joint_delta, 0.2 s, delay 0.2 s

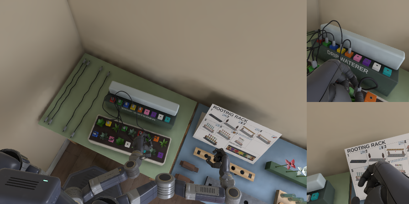R joints 46 67 39 45 26 -104 -19, 517 -558 300, 27 73 -63, 94 -35 0, 12, tips 18 28 107, 17 66 108, 7 44 74, -10 40 66, -21 39 60. L joints -93 57 68 58 -101 -54 124, 481 -246 175, 55 -47 -69, -66 -76 -1, 2, tips 18 -34 106, 18 -58 108, 7 -45 63, -10 -43 56, -22 -42 51. Torso joints 626. Base. Camera 200 -272 1477, 36 7 -93, 40 -91 8

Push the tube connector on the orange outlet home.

R500500500499500500500500t500500500i500500500m500500500r500500499l500500500 L562505462411472510537498t501490495i502509495m500500500r500500500l501501500 B500500500
